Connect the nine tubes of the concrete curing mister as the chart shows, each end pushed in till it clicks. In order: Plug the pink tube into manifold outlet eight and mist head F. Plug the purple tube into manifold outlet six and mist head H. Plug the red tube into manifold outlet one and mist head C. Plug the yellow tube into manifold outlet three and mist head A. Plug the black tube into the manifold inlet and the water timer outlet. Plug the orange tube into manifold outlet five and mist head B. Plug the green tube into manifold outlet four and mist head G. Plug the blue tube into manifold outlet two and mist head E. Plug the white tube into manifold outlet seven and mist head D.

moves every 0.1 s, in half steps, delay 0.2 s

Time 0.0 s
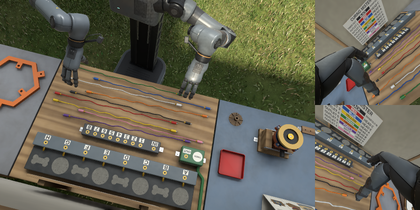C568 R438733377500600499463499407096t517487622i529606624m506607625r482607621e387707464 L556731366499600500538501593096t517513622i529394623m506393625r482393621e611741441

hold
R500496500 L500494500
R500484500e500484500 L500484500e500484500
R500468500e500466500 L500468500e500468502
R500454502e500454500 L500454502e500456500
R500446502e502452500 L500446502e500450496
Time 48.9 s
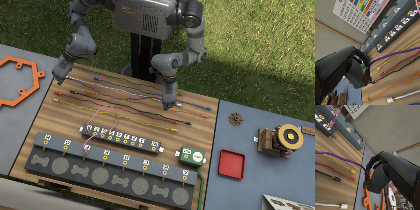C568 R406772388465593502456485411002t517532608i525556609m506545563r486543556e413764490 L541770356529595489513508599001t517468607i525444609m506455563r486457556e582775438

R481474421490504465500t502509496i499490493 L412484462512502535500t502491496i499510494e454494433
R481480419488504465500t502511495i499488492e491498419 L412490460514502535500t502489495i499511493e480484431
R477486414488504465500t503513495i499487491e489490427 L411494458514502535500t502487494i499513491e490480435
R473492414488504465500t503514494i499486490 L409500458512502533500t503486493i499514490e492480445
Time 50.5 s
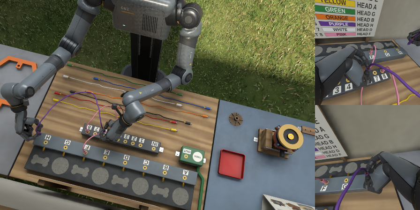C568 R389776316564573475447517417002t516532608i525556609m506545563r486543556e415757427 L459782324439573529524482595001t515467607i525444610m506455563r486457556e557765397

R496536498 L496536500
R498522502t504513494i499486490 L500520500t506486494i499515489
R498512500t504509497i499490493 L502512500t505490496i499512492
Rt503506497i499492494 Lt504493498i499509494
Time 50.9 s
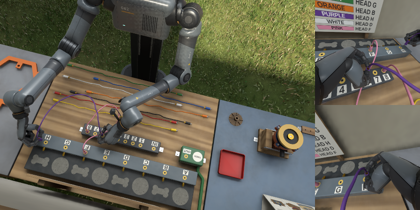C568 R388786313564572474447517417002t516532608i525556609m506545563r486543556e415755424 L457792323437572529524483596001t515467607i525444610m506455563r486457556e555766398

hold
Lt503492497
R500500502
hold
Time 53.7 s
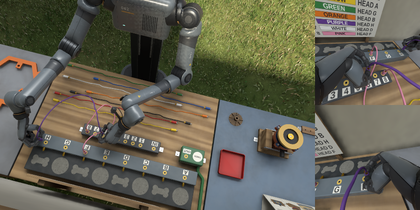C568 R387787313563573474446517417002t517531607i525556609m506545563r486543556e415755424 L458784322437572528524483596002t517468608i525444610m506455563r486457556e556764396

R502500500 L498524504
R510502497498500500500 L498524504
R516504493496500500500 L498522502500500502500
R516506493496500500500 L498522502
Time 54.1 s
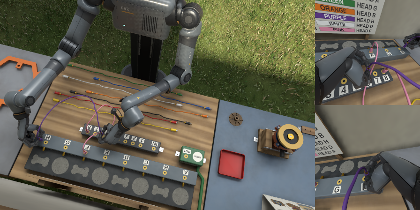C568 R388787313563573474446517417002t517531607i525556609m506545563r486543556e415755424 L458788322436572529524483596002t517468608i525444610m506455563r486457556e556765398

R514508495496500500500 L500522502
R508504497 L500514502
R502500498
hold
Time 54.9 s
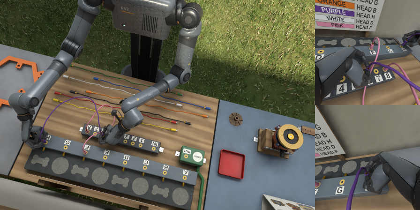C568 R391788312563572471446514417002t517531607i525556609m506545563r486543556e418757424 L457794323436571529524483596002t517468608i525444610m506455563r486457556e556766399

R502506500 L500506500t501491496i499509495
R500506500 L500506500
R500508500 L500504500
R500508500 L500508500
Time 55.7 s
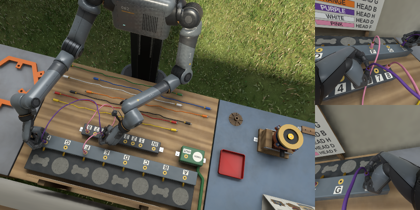C568 R391790311562572470446512417003t517531607i525556608m506545563r486543556e418757424 L457796323435570529524484596001t516467607i525444610m506455563r486457556e557766398

Rt503514495i499488492 Lt503484493i499516490
Rt503515494i499486491 Lt504483492i499517489
R500508500t504518492i499483489 L500508500t504481491i499518488
R500510500t504519491i499483488 L500512500t504481490i498519487
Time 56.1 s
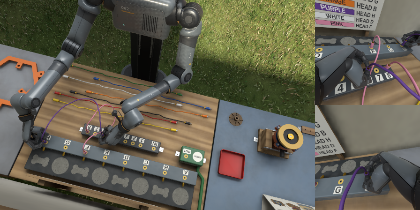C568 R391790311562572470446512417002t518531607i525556608m506545563r486543556e418757424 L457796323435570529524484596001t516467607i525444610m506455563r486457556e557766398

R500512500i499482488 L500514500
L500514498
R500514498 L500516498
R500516498
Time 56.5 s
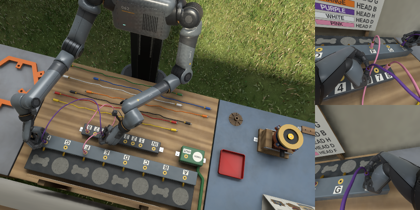C568 R391790311562572470446512417002t517532607i525556609m506545563r486543556e418757424 L457796323435570528524484596001t515467607i525444610m506455563r486457556e557766398

R500516498 L500518498
R500518500 L500520498
R500522500 L500524498
R500528498 L502530498
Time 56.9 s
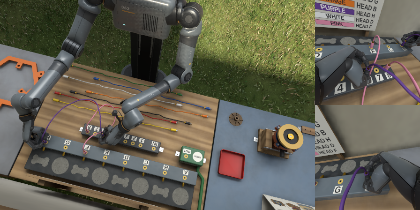C568 R391791311562572470446512417002t517532608i525555609m506545563r486543556e418757424 L457796323435570528524484596001t515467607i525444610m506455563r486457556e557766398

R500530498 L502534498
R500534500 L500532498
R500530498 L502534498
R502530498504500500500 L502534498
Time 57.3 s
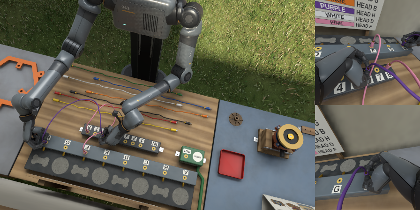C568 R391792311562572470446511417002t518531607i525556609m506545563r486543556e418757424 L457798323434570528525485596001t515467607i525444610m506455563r486457556e556766398

hold
hold
Rt502520490i499483488
L504530498
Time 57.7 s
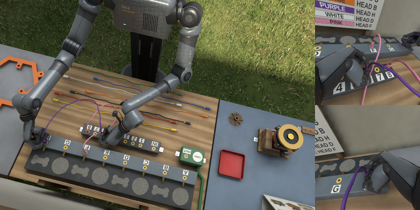C568 R391792312562573469446511417002t519531607i525556609m506545563r486543556e418757424 L457798323434570528525485596001t516467607i525444610m506455563r486457556e556766398

Rt502519491i499483489
R502524496t500509496i499491495 L504524498t504483492i499516488m500500501r500501501
R502516498t500499500i500499500 L502516498t503492497i500506494m500501506r500501504
R502508498i500501500 L502508498t502503500i501494498m500499508r500504507
R502498498t500498500i500502500 L502500498t502506501i501491499m500500509r500502506
R500488500t500498500i500503500 L502488498t501507501i501490500r500501505
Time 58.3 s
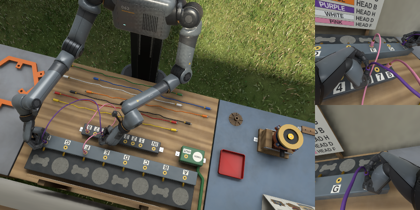C568 R391793312562573470446512417003t518531607i525556609m506545563r486543556e418758424 L457798323435570528525484596001t516467607i525444610m506456565r486457557e556766399

R498480502t500496501i500504500 L502478498t501506501i501494501m500501504r500500504
R492466505t500494500i501508500m500499505r500498504 L510464497t500502501i500498501r500500504
R487452509t500495500m500498507r500497506 L516450497
R485440519504500506500t500499500m500499508r500498507 L528434498498500494500t500499500i500501500r500500501
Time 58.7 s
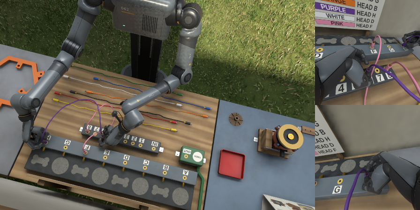C568 R391791311562573471446513417007t518528607i525559609m506545563r486543556e418758425 L457796322435571529524483596012t518474607i526434608m506456574r487460565e557766398

R484432529507498516500t499503500m500500506r500499506 L544424499495498486500
R489434541508498527500m500501505r500500504 L558424506492496475500
R497442552510498531500r500500503 L567434514490496467500
R504456560512498533500t500501500 L575444519488496463500e545478481
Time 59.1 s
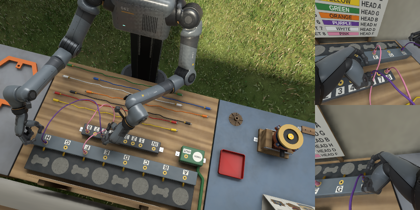C568 R387777316556579473445511417012t517525607i526565609m506543572r487540564e415758427 L465781322440576526522484596012t518474608i526434609m506456575r487460567e561764396

R506466567514496533500 L581458521488496463500
R508476569514496533500 L583470525488496463500
R509486571514496535500 L586480528488496463500
R511494575514496535500 L588488528488494461500
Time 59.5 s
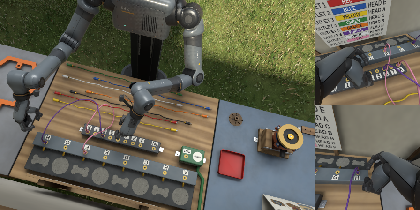C568 R387769328537591480444505417011t517527607i526565609m506544575r487540566e412761436 L480771325458589518515488598011t518473608i526434609m506456575r487460567e570761393

R511498575514498533500 L588494528488494461500
R511504573514498533500 L588500530488496463500
R511512573514496533500 L588506528488496463500
R511518573514496533500 L588512528488496461500
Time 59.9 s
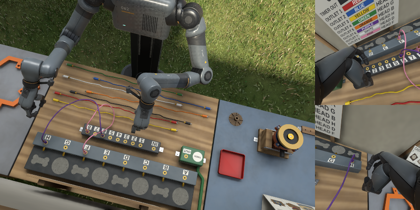C568 R388767345513599489445498417011t517527607i526565609m506544575r487540567e411764448 L499768330483598508508494599011t518473608i526434609m506456575r487460567e581758394

R511522571514498533500 L588518528490494461500e557478518
R510526569514498535500 L586524528490494463500
R508532567514498535500 L584530528488494463500
R508538563514498533500 L581536525488496461500
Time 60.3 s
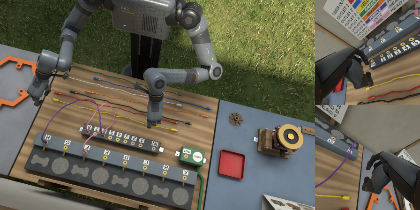C568 R389770360488599498447492415011t517527607i526565609m506544575r487540567e410766462 L519770336509600499504501600011t518473608i526434609m506456575r487460567e593755398

R508544559514498533500 L579542523488496461500
R507552553514496533500 L571552521488494463500
R505560546514496533500 L565560520488494465500
R504562536510498527500 L553564515492496471500
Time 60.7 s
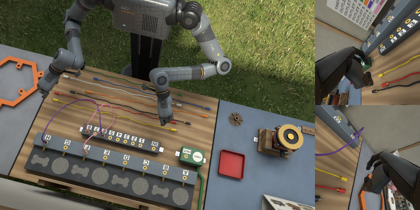C568 R390779376460591508452486413011t517527607i526565609m506544575r487540567e410765477 L540778341540591490502511599011t518473608i526434609m506456575r487460567e603750404

R502560524505500516500e502494528 L537564510495498484500e513496515
R501552514503500508500 L522556505498498494500e507498510
R499540508 L510544503
R500526504 L502528500500500500500
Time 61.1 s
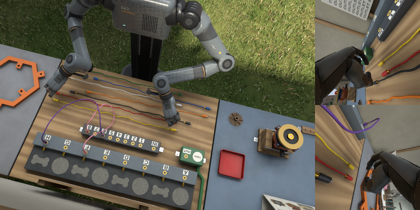C568 R390791383445582513455484412011t517527607i526565609m506544575r487540567e410764486 L551791344555582486501516599011t518473608i526434609m506456575r487460567e608749409

R500514502 L500514500
R500504500
L500502500
hold
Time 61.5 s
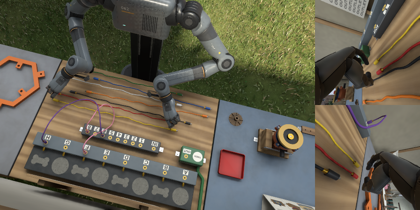C568 R390796384444582513456484412011t517527607i526565609m506544575r487540567e411763488 L551797344555582486501516599011t518473608i526434609m506456575r487460567e608750410

hold
R500502500500500502500
R500508502502500506500
R502514502503500512500 L500500500500500498500
R504522502505498518500 L502506500503500492500
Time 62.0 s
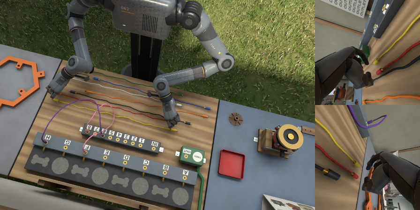C568 R390796384444582513456484412011t517527607i526565609m506544575r487540567e411764488 L551797344555582486501516599011t518473608i526434609m506456575r487460567e608750410

R504528502505498522500 L502514500505500486500
R502530502506498524500 L502520502505502480500
R502528500507500522500 L500524502506502474500
R500526500503500514500 L500526500508502472500
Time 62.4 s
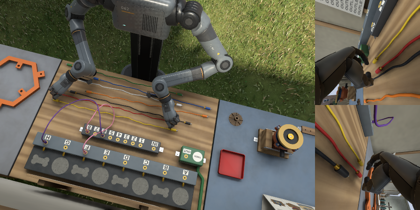C568 R390801384433572515459481411011t517527607i526565609m506544575r487540567e412764486 L552799345561578488502514599011t518473608i526434609m506456575r487460567e607751409

R500522502 L500528500508502474500
R500514504500504500500 L500526500505500484500
R502506506500508500500 L500522500
R502506504 L500520500500500500500
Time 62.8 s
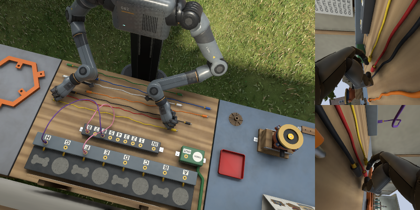C568 R390806385426566517460479411011t517527607i526565609m506544575r487540567e412765485 L552804345575566490506508600011t518473608i526434609m506456575r487460567e601754406

R502510502 L502516500
R500508500
L500502500
hold
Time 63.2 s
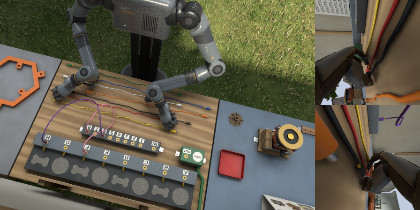C568 R391807385427565520458479412011t517527607i526565609m506544575r487540567e414766484 L553807345575565491506508600011t518473608i526435609m506456575r487460567e599755406

hold
L500504500
Rt501500501 L500506500t500499500
L500508500
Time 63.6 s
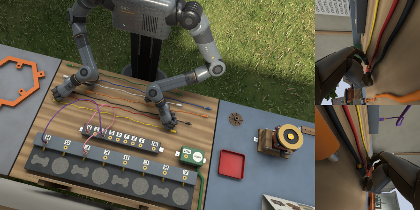C568 R391807385427565520458479412011t517527607i526565609m506544575r487540567e414766484 L553808345575565491506508600011t517473607i526435609m506456575r487460567e599755406

L500510500
hold
Lt501500501
hold
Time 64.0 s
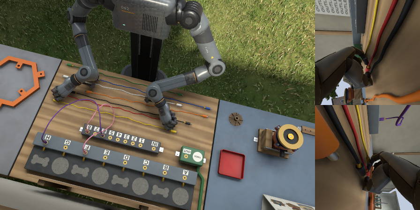C568 R391807386427566520458479412010t517528608i526565609m506544575r487540567e414766484 L553808345575565491505508600011t516473607i526434608m506456575r487460567e599756406

Rt501499500 Li500500501
Rt501502500i500498500 L500508500t501498501i500502501
R498500498500498500500t500504500i499495500 L500504500t501496500i500504500
R498500498500496498500 L498498500i500505500
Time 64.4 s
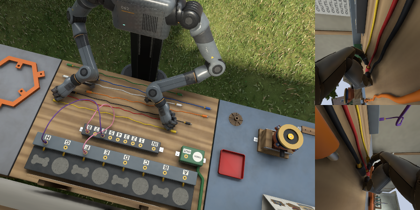C568 R391807386427566520458479412010t517528607i526565609m506544575r487540567e414766484 L552808345575565491505508600011t516473607i526435609m506456575r487460567e599756406

R498502498t500503500i499495500 Lt501496500i500505500e502494494
R498504500t500502500i499495500 Li500505500
R498508502 L500502500i499505500
R500510504t500502500i499495500 L500504502t500498500i499505500
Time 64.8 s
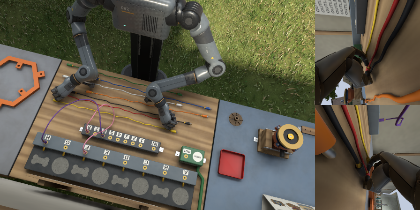C568 R390807385427566518459479411004t517532608i525560609m506544575r487540567e413766484 L552808345575565491506508600004t517469608i525440609m506456575r487460567e599755406

R500510504502500500500t501501499i500497499 L500504500t501499499i500503499
Rt501507496i499491495m500500497r500500498 Lt501492496i499509495m500500498r500500498
Rt502513493i499486491r500500497 Lt502485493i499514491m500500497r500500497
Rt502514493i499486491m500500497 Lt503483492i499516490
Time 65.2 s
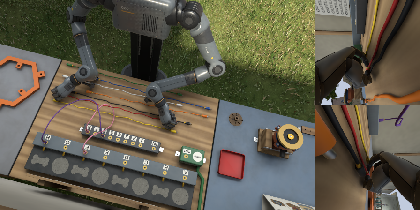C568 R390807385427566518459479411002t517533608i525559609m506544575r487540567e413766484 L552808345575565491506508600002t517468608i525443609m506456575r487460567e599755405

Rt503514494i499484492m500500497r500500497 L500502502m500500497r500500497
R500508502m500500497r500500497 Lm500500497r500500497
Ri499484491m500500497 Lm500500497r500500497
R500506504m500500497r500500497 L502500500m500500497r500500497
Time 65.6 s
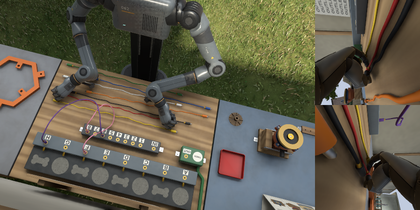C568 R390807385427566518459479411000t516534606i525558608m506544570r487541563e413766484 L552808345575565491505508600001t516467607i525443609m506456571r487460563e599755405

R500496506 L502492502
R501486510m500500497r500501497 L502484506t504485493i499515491m500500497r500499497
R504474524t504512494i499486491m500500497e491488521 L505474520t503490495i499511493m500500497
R509470543t503508497i499490494m500500497r500501498e490482537 L508472537t502493497i499508495m500500497r500499498
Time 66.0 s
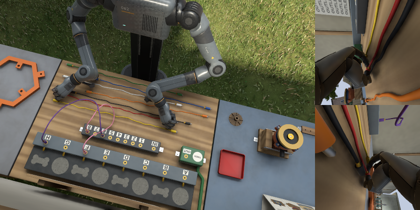C568 R390807385427566518459480411000t516534607i525558609m506544567r487541560e413766485 L552807345575565491506508600001t516467607i525443610m506456568r487460560e599755405

R518474569t503505498i500492495r500501498e496474560 L514476559m500500497r500499498
R522478588t503506498m500501499e501464578 L519482577m500499498
R523472586500500498500t503508497i499490494r500501499e501458578 L521488586t502491496i499509494r500499499
R522458566499500492500t502510496i499489493e500458564 L519488581500500500500t502490495i499510493
